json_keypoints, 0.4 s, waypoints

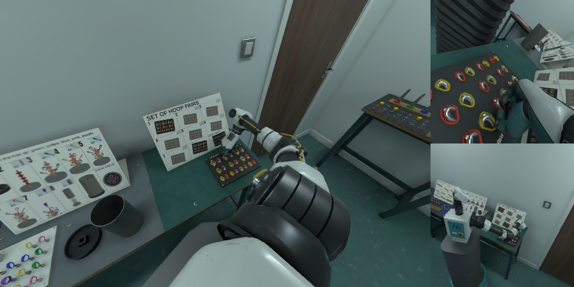R 326 -510 11, 0 0 -100, 7 100 0, 5, tips 18 33 106, 18 61 107, 6 44 71, -10 41 63, -22 39 57. Base. Head -48 47. Camera 47 -66 664, 45 -51 -74, -75 -66 0
{"arm": {"points": [326.7, -509.9, 131.4, 325.5, -522.3, 11.4, 327.3, -497.7, 11.4], "thumb": [18.0, 33.0, 106.0], "index": [18.1, 61.2, 107.3], "middle": [6.2, 44.0, 70.9], "ring": [-9.6, 40.8, 62.8], "little": [-22.1, 39.2, 57.2]}, "base": [0.0, 0.0, 0.000], "head": [-0.846, 0.819]}

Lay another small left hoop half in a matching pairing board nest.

{"arm": {"points": [326.5, -510.1, 139.0, 325.3, -524.1, 19.0, 327.3, -496.3, 19.0], "thumb": [18.0, 31.0, 106.0], "index": [17.7, 63.2, 107.3], "middle": [6.2, 44.1, 73.0], "ring": [-9.6, 40.7, 65.3], "little": [-21.1, 39.1, 58.8]}}
